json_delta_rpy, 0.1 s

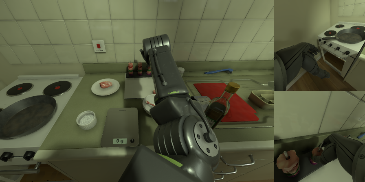R 436 -800 87, 39 -9 -91, -24 -97 0, 17, tips 13 18 104, 12 57 105, 6 38 53, -9 35 47, -18 35 43. L 459 293 211, 9 -46 -88, -98 -18 0, 72, tips 13 3 104, 18 -82 105, 4 -82 105, -11 -82 102, -23 -83 89. Base. Head -58 40. Camera 98 -73 498, 41 -65 -64, -85 -53 0

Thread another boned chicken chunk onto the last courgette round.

{"right": {"grip": 0.03}}
